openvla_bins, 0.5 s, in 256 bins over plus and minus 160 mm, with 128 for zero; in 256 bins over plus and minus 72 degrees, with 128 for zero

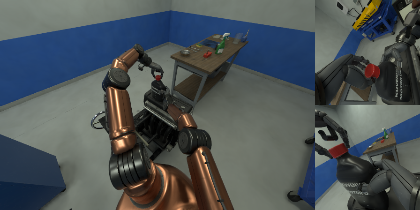R 23 -123 825, -68 -36 64, 71 -53 47, 48, tips 13 13 105, 18 73 106, 4 74 106, -11 74 102. L 2 -206 769, 12 64 76, -99 13 4, 28, tips 12 -20 104, 22 -63 106, 2 -58 105, -8 -36 47. Camera 1604, 0 -66 -76

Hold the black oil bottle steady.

128 128 128 128 128 128 107 128 128 128 128 128 128 128 128 128 128 128 128 128 128 128 128 129 129 132 124 167 143 131 101 133 126 105 135 128 128 129
